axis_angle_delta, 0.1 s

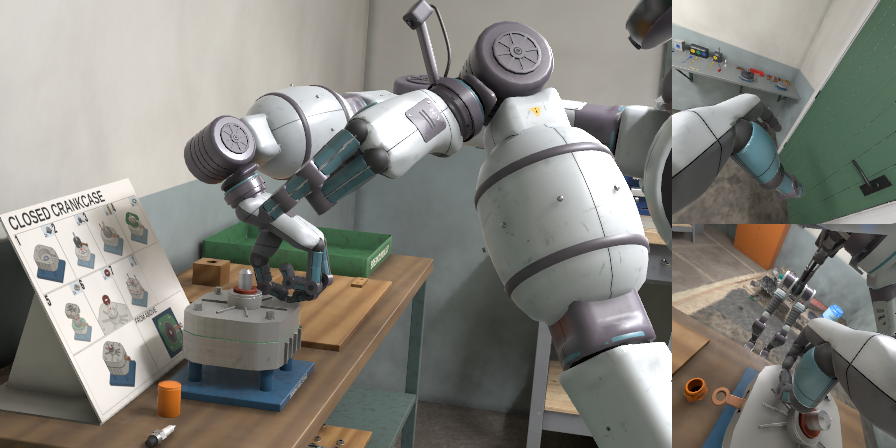R 672 33 982, 1 -1 -100, -100 0 -1, 0, tips 24 44 134, 27 70 136, 9 54 92. L 531 591 1231, 79 4 -61, 9 -100 4, 68, tips 21 2 153, 21 -118 155, 9 -54 93. Base. Camera 272 1553 1380, 21 -96 -17, -97 -23 7

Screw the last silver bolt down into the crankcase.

right position: 0.3 -0.2 0.0; rotation: 0.02 0.01 -1.00 29.5; gripper: 0.1; thumb: 0.1 0.4 -0.3; index: 0.1 -0.5 -0.3; middle: 0.0 0.0 -0.1
left position: 0.1 -0.2 0.1; rotation: 0.87 0.41 0.26 0.1; gripper: 6.8; thumb: 0.0 -0.1 0.0; index: 0.0 0.0 0.0; middle: 0.0 0.0 0.0
base: 0.0 0.0 0.0
